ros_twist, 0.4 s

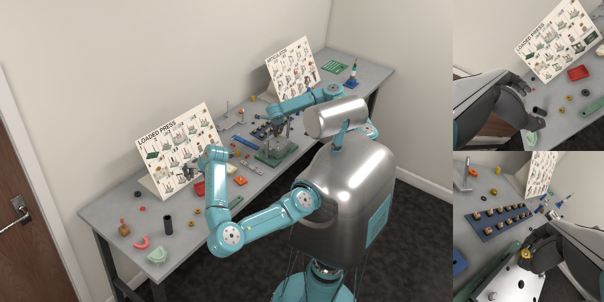R 526 -309 89, 0 0 -100, 21 -98 0, 19, tips 16 31 124, 24 64 125, 6 65 124. L 430 351 297, 0 -1 -100, -100 -1 0, 63, tips 15 -7 125, 21 -85 125, 4 -86 125. Base. Camera -389 1125 1388, 50 -57 -64, -75 -66 0

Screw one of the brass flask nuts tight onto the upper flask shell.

right_twist: {linear: {x: -0.003, y: -0.002, z: 0.000}, angular: {x: 0.00, y: 0.01, z: 1.96}}
right_gripper: {position: 0.018}
right_thumb: {thumb_x: 0.000, thumb_y: 0.000, thumb_z: 0.000}
right_index: {index_x: 0.000, index_y: 0.000, index_z: 0.000}
right_middle: {middle_x: 0.000, middle_y: -0.003, middle_z: -0.001}
left_twist: {linear: {x: 0.000, y: 0.000, z: 0.000}, angular: {x: 0.00, y: 0.00, z: 0.00}}
left_gripper: {position: 0.064}
left_thumb: {thumb_x: 0.000, thumb_y: 0.000, thumb_z: 0.000}
left_index: {index_x: 0.000, index_y: 0.000, index_z: 0.000}
left_middle: {middle_x: 0.000, middle_y: 0.000, middle_z: 0.000}
cmd_vel: {linear: {x: 0.000, y: 0.000}, angular: {z: 0.000}}
